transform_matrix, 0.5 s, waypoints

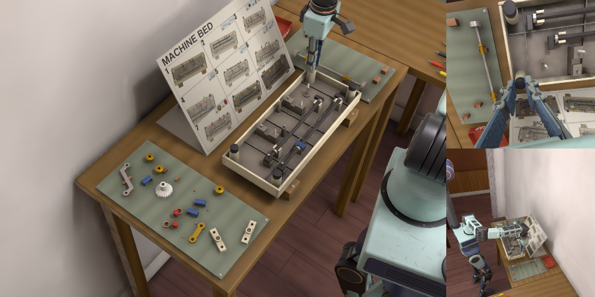R 360 -398 104, 0 -1 -100, 12 99 -1, 19. Base. Camera 160 663 1093, 25 -56 -79, -92 -40 -1
matrix: -0.993 0.116 0.005 0.360 0.116 0.993 -0.007 -0.398 -0.005 -0.006 -1.000 0.104; gripper: 0.019
base: 0.000 0.000 0.000

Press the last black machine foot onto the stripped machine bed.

matrix: -0.993 0.116 0.004 0.360 0.116 0.993 -0.005 -0.398 -0.004 -0.005 -1.000 0.103; gripper: 0.040
